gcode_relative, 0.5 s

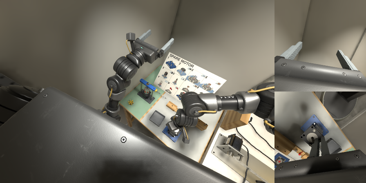R 338 -102 116, 0 -1 -100, -72 70 0, 7. L 544 138 522, 93 -30 20, -32 -95 7, 110. Base. Camera 112 31 770, 48 24 -85, 44 -90 0

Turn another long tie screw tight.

T1 G91 G1 X-0.1 Y-0.4 Z0.0 A0.2 B0.2 C-8.3 S22.3
